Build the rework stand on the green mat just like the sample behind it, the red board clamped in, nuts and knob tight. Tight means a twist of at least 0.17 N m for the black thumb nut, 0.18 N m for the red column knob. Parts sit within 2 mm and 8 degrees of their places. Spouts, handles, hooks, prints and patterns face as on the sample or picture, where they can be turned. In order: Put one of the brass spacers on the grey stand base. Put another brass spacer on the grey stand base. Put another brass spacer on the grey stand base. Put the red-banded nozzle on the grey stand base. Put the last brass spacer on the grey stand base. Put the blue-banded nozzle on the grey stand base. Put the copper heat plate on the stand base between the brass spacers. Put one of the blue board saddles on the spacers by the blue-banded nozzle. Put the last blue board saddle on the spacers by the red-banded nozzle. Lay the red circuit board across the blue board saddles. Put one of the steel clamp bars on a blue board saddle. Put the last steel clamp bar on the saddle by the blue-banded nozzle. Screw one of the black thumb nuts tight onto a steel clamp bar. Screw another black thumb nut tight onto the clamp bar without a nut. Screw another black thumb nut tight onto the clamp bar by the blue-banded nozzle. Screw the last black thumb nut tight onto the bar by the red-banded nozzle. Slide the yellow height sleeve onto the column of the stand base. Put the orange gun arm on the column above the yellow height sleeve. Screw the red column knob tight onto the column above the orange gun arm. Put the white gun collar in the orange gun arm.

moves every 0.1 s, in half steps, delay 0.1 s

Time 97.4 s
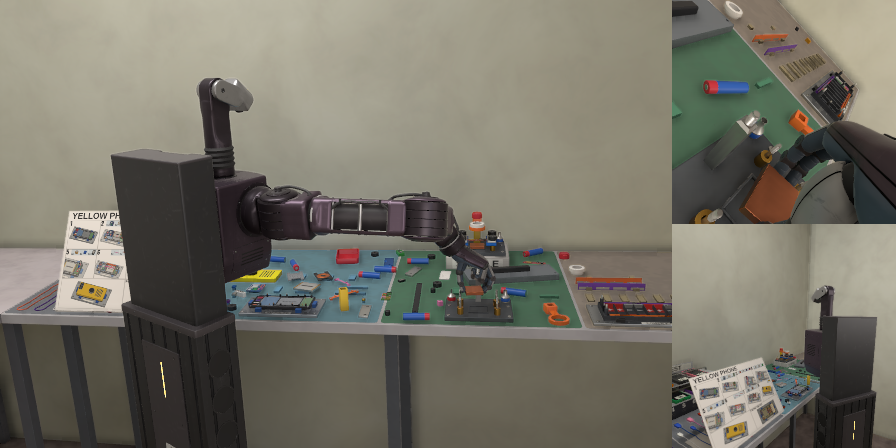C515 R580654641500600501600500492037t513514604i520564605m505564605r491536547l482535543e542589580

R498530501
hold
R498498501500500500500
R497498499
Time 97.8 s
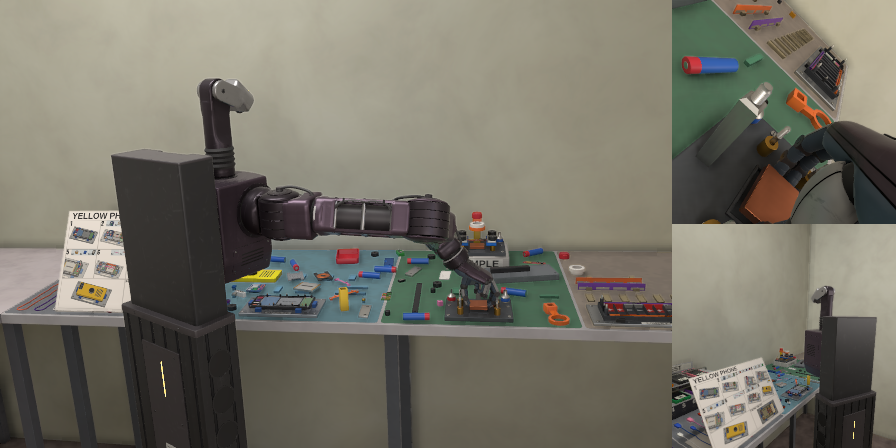C515 R581660641501600500599500484037t513514604i520564605m505564605r491536547l482535543e543591582

hold
R497500502497500499500
R498502504495500496500
R498506504
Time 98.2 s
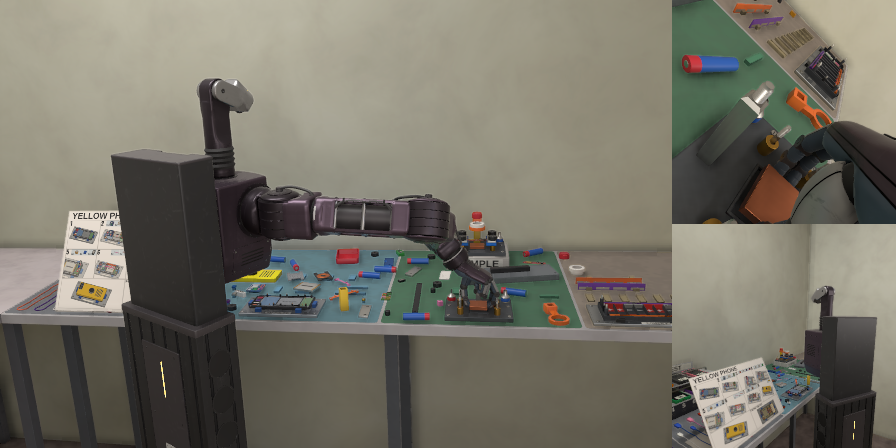C515 R581661641501600499599498484037t513514604i520564605m505564605r491536547l482535543e543591583

R498506501
hold
hold
hold
R498500501t500507499i500497500m500496499
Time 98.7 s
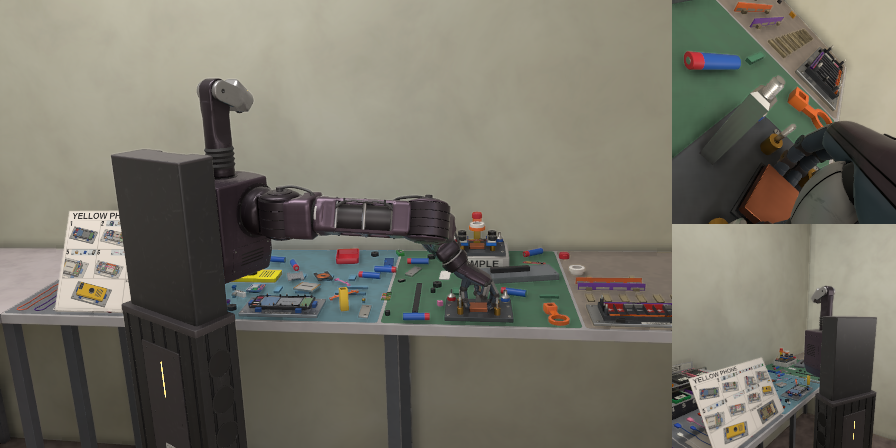C515 R581662641502600498599498484037t513514604i520564605m505564605r491536547l482535543e543591584

Rt500499500i500499500m500499500
Rt500498500i500502500m500502500
Rt500497500i500505500m500505500
Rt500491500i500511500m500512500r500500501l500500501
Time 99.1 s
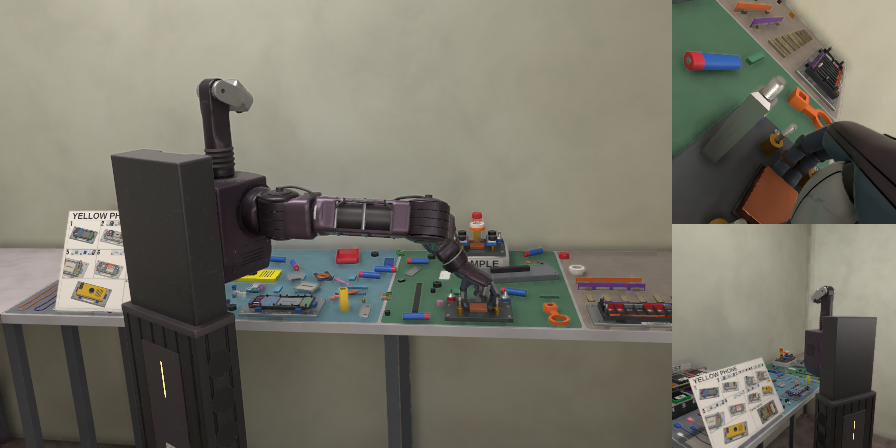C515 R581662641502600498599498484042t513511605i520566605m505566605r491536547l482535543e543591584

R497498499t500479499i500520500m500522500r500499504l501498502
Rt500482499i500515500r500499503l500498504
Rr500499505l500499503
Ri500503499r500500503
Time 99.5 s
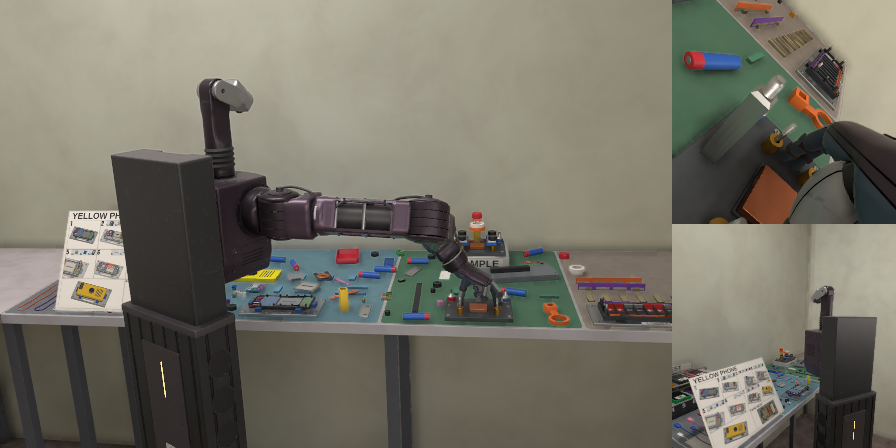C515 R581662641502600498599498484080t513492604i520585606m505587606r491535551l482533546e543591584

Rr500501503l501500501
Rr500500502l501500501
Rl500500501
Rl500500501
Rr500499501l500500501
R498496501l501500501
R498492501l501500501
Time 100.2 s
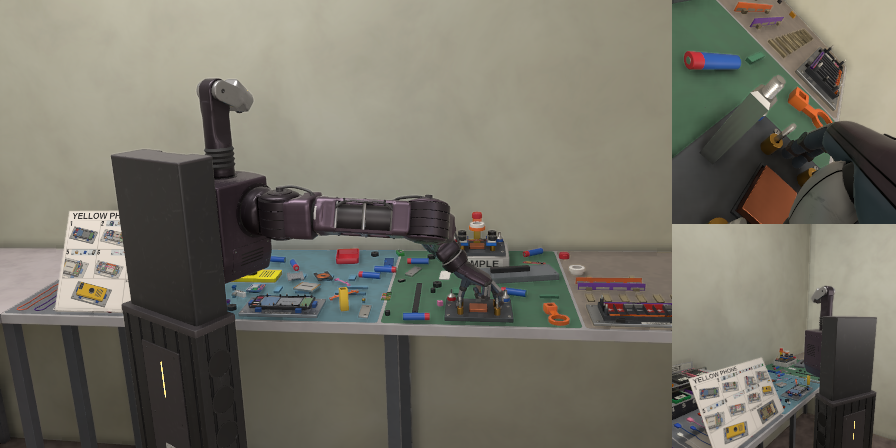C515 R581662641502600498599498484080t513491604i520587605m505588605r491534555l482533548e543591584

R498476501500498500500l500500501
R497454499500494500500l500500501
R497426499500484500500
R497400502498470501500
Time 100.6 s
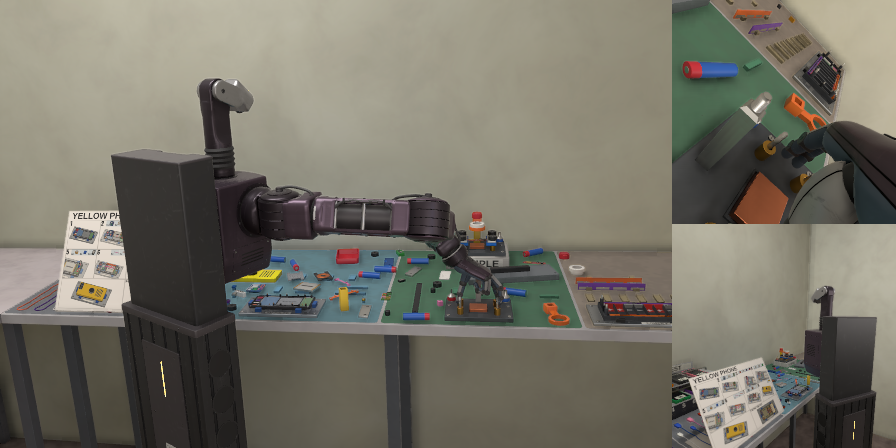C515 R581655641502600498599498488080t513491604i520587605m505588605r491534555l482533550e542589580

R487400524499460503500
R472420558501456502500e499474503
R459456589500456500500e511474536
R453490605500458500500
